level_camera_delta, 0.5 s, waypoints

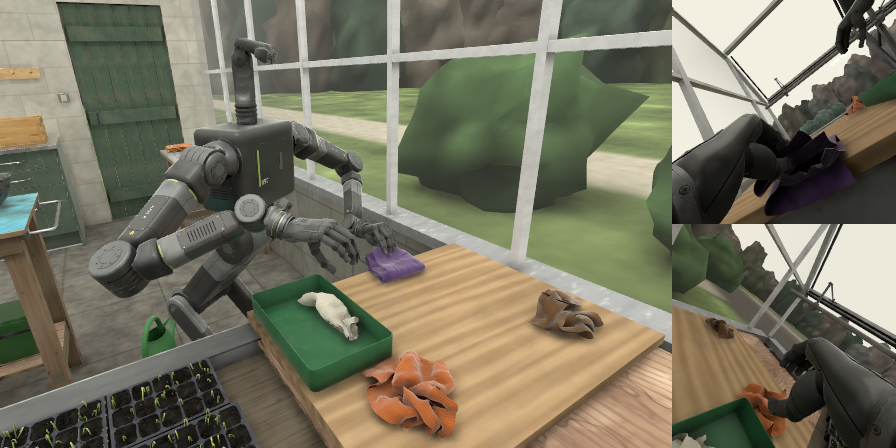R 0 385 773, 54 82 -17, 78 -57 -26, 50, tips 15 14 124, 21 79 125, 4 79 126, -12 80 122, -27 81 109. L 140 560 1190, 42 53 -74, -26 85 46, 0, tips 15 -39 125, 22 -52 126, 3 -50 126, -13 -47 122, -28 -49 110. Base. Camera 1379, -1 36 93, 100 4 0

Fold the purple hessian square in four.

R500500500500500500501t500500500i500500500m500500500r500500500l500500500 L501496497500500500524t500511499i499484499m501485499r500481500l499482500 B500500500
